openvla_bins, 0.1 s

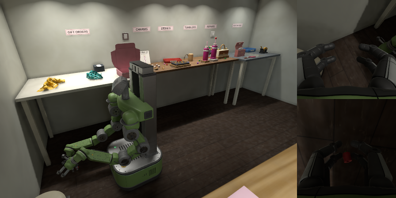R -727 688 1573, 0 91 40, -58 -33 75, 19, tips 19 -17 147, 18 18 146, -18 19 147, -18 -19 147. L -656 538 1216, -75 59 31, 4 -42 91, 54, tips 18 35 135, 18 -34 135, -18 -35 134, -18 35 134. Base. Camera 1319, -3 -91 -42

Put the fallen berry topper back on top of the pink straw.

126 122 135 125 151 150 39 128 128 128 128 128 128 128 128 128 128 128 128 128 128 128 128 128 128 108 128 128 128 128 128 128 128 128 128 128 128 128 128 128 128
